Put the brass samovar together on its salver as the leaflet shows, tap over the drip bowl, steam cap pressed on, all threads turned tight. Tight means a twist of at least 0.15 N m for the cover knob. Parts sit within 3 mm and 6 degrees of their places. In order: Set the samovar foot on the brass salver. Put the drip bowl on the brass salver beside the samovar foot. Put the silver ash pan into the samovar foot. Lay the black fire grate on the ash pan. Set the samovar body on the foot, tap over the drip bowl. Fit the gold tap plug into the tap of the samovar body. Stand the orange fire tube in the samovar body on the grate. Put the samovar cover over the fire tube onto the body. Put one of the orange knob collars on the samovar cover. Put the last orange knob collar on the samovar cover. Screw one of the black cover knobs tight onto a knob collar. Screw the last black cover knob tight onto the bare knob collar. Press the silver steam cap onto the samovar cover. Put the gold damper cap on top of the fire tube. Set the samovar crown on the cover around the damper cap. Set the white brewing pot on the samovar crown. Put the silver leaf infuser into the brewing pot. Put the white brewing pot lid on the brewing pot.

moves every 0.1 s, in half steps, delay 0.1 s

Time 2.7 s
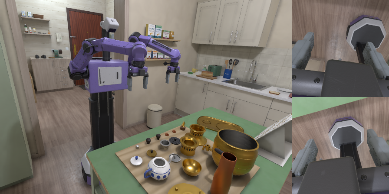C520 R491566466500600500417500444094e415511502 L558575558500600500417500444094e479496570

hold
R500496500 L500496500
R500484500e500484500 L500484500e500484500
R500468500e500468500 L500468500e500468500
R500450500e500452500 L500450500e500452500
R498438502e500448500 L498438502e498446504
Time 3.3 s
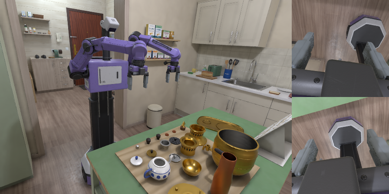C520 R492563466500600500417500444094e415507502 L558572557500600500417500444094e479491571

R498438502e500448500 L498438500e498446504
R500444500e500448500 L500442500e498448502
R500446500e502448500 L500446500e500448500
R500448498e502448500 L500448500e500448498
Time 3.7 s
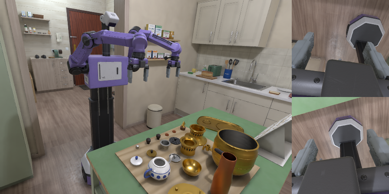C520 R491553466500600500417500444094e415498502 L558561558500600500417500444094e478482571

R500448500e500448500 L500448500e500448500
R500450500e500448500 L500450500e500448500
R500448502e500448500 L500448500e500448500
R500450500e500448500 L500450500e500448500
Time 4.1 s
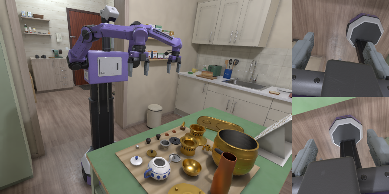C520 R491544466500600500417500444094e415489502 L558553558500600500417500444094e478473571

R500458500e500448500 L500460500e502450496
R500474500e500462500 L500474500e502464496
hold
hold
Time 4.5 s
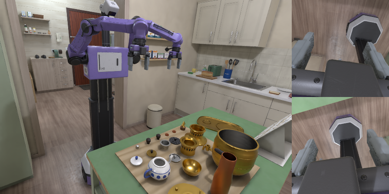C520 R491537466500600500417500444094e415482502 L558546558500600500417500444094e479466570

hold
hold
hold
hold
B504500504
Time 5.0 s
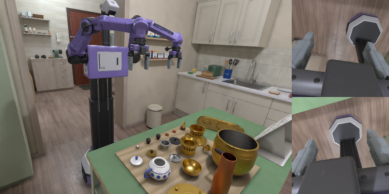C520 R491537466500600500417500444094e415482502 L558546558500600500417500444094e479467571

B514500513
B527501526
L506504496 B540501539
R513508493 B551502549
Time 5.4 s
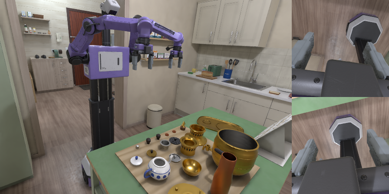C520 R503536465501600500421500439094e426482494 L564545560500600500421500439094e485467567

B560503556
B565504562
B567504564
L500500504 B566504563
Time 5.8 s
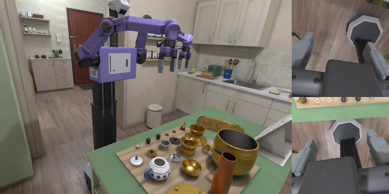C520 R540537461500600500433500426094e458482478 L583546565500600500433500426094e503466560

R500498504 B563504560
B557503554
B549502545
B538501534
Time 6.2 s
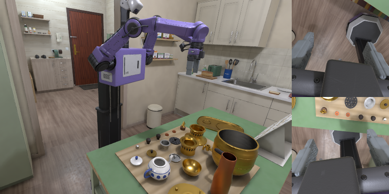C520 R573538464500600500445500416094e488483468 L599546574499600500445500416094e520466555

R492496501 B525501524
R490494501 L492496501 B511501511
R488494501 B503500499
B499500487
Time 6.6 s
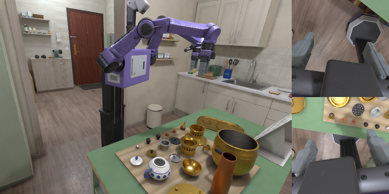C520 R582538465500600500449500414094e497482465 L603546576499600500449500414094e526467554

L494496498 B499500477
R500500494 L502500494 B499500466
L505500492 B500500457
B500500448
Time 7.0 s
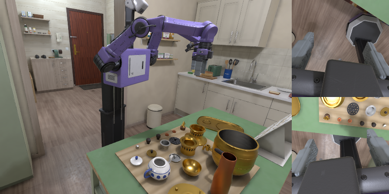C520 R574537455500600500441500419094e490482463 L606546564500600500441500419094e526467549

R496500498 B500500440
L496498498 B500500433
B500500427
B500501422
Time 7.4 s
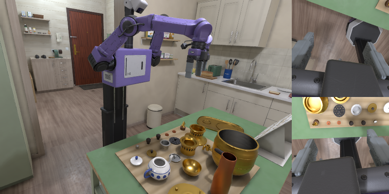C520 R553537433500600500425500433094e475482458 L607546532500600500425500433094e527467536

R500500498 B500501418
B500501415
B500501414
R496498500 B500501414
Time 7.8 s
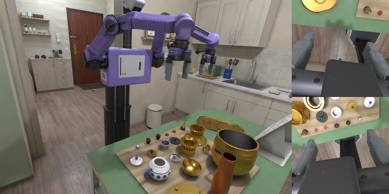C520 R529537415500600500413500451094e456482457 L603546501500600500413500451094e525467521

B501501415
B501501418
B500501421
R502500500 B500501426
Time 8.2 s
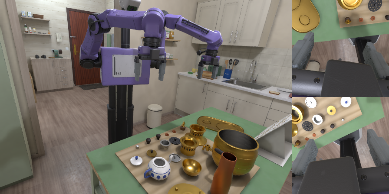C520 R498537403500600500404500472094e437482461 L590546469500600500404500472094e519467506

B500501433
B501501441
R502500502 B501501448
L502500502 B501501456
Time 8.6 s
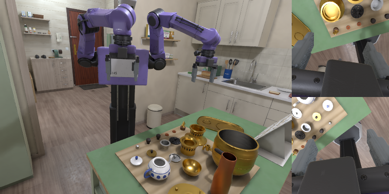C520 R473537399500600500401500489094e424482466 L575546448500600500401500489094e512467497

R504500500 B500501466
L502500502 B500501476
B500501487
R504500502 L504500504
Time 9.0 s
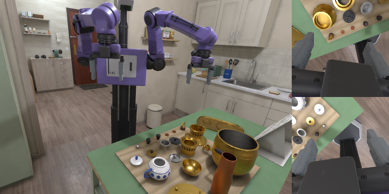C520 R463537398500600500400500497094e418482469 L568546439500600500400500497094e509467493

hold
R504500500
hold
hold
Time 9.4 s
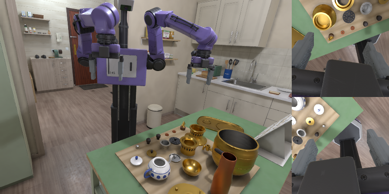C520 R464537398500600500400500497094e418482469 L569546439500600500400500497094e509466493

hold
R485504507 L504514506500500500460 B500500500
R471510516 L511534511500502500460
R444520530 L521566522500506500460
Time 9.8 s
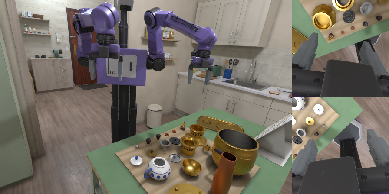C520 R462538399500600500400500497094e417481470 L569548440500600500400500497054e509467493

R421528542 L526590528500512500474
R400534553 L531610536500514500500e538512467
R390538558 L535620539500516498500
R388538558 L537624541500516498500
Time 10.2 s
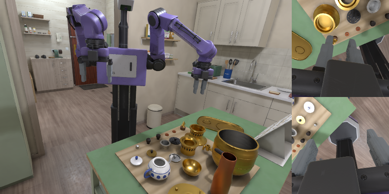C520 R447543407500600499400500497094e405472478 L575565445499600500400499505028e516468487

R388540558 L537626539500518498500
R388540558 L539628539498518498500e579528460
R387540560 L539628541498518498500
R385540560e418488550 L539628541498518498500
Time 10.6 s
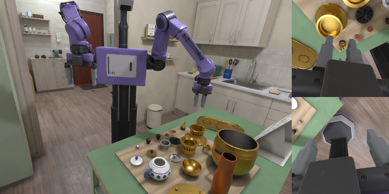C520 R428550417500600499400500497094e392466488 L581587452499600500401499515028e529473480

R385540560 L537624541500516498500
R385540560 L533614536500516498500
R386540558e412508550 L530598532500512498500
R392538556e359546540 L523576522498510498500
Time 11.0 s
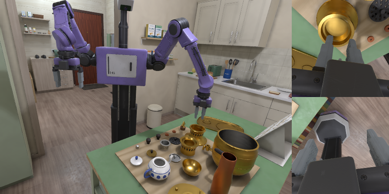C520 R408557428501600499400501497094e378466497 L587607458500600500403500524028e546481476

R398536555e305602528 L515556515
R402536551e282660524 L507536509
R401536545e297708528 L502522506
R403534543e333742536 L502514502
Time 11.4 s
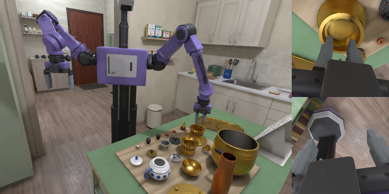C520 R392563437501600500400501496094e343488503 L589615460500600500404500526028e553486475

R403534543e381764542 L502510502500500500500
R405534545e429772545
R400536547e474752556
R390540552e505698575
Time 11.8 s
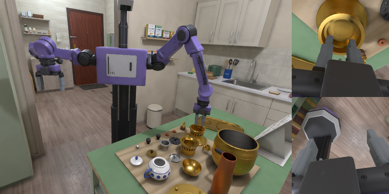C520 R377569445502600499400502496094e327534511 L589616461500600500404500526028e554487475

R388540552e516630587
R396538551e518576588
R419528542e513536571
R444518530e508516551
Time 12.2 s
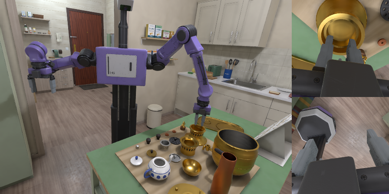C520 R360575453502600499400502497094e331554526 L589616461500600500404500526028e554487475

R467510516e504504526
R481506507e501498512
hold
hold
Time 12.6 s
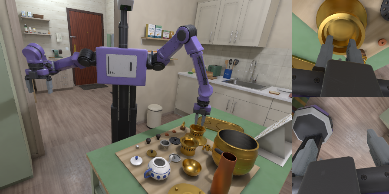C520 R356577456500600500400500497094e331554529 L589616460500600500404500526028e554486475

hold
hold
Le487504487
Le474510476
Le460514465
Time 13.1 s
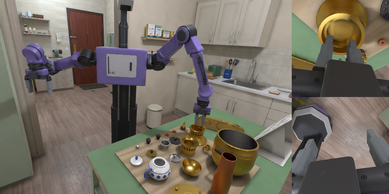C520 R356576456500600500400500497094e331554529 L589616461500600500404500526028e552487473

Le457520463
Le453524460
Le453526460
hold
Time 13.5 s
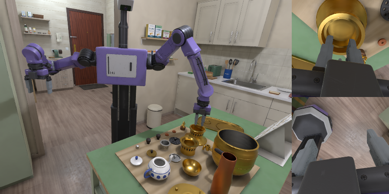C520 R356577456500600500400500497094e331554529 L589616461500600500404500526028e544491467

hold
hold
hold
L498512500
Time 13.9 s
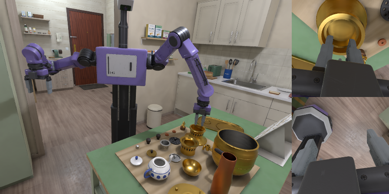C520 R356577456500600500400500497094e331554529 L589616460500600500404500527028e542492465

L496526500
L496544500e517532487
L498556500e523540486
L500556500e525540486
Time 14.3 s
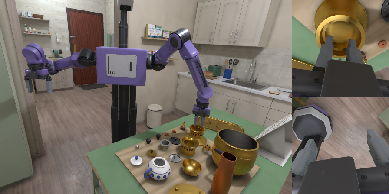C520 R355577456500600500400500497094e331554529 L589621461500600500404500526028e545496463

L500548500e527532492
L500534500500500500500e520522495
L500522500
L500510500
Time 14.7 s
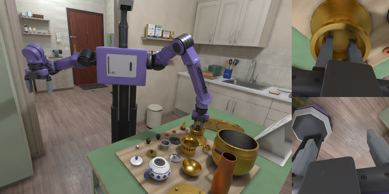C520 R356577456500600500400500497094e331554529 L589629460500600500404500526028e548501462

L500504500500500500518
hold
hold
hold
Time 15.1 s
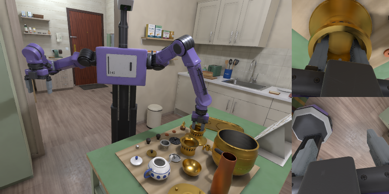C520 R356577456500600500400500497094e331554529 L589630460500600500404500527042e549501462

L500498500
L500482500
L504462500
L520434501500494500500
L540418507500488500500
L575428515500476500500e501482512
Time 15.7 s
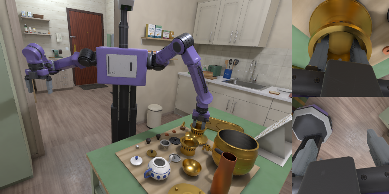C520 R356577455500600500400500497094e331554529 L591624460500600500403500525042e546496464

L607454524500468500500e533510508
L630480533500460500500e559532510
L637492542500458498500e575542515
L635496552500456498500e580544524
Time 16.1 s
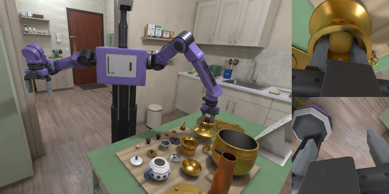C520 R356577456500600500400500497094e331554529 L608616464499600500400499506041e554500465

L628494559500456498500e580544530
L623492569500456498500e581546538
L619494575500456498500e579546546
L616496583500456498500e576546554
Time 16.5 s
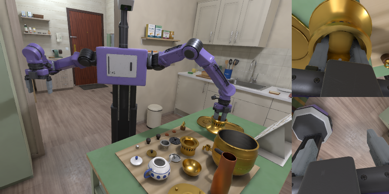C520 R356577456500600500400500497094e331554529 L630616474499600500402499480041e569508471

L614496586500458498500e574548559
L608496594500458498500
L601496596500458498500
L586508590500460498500
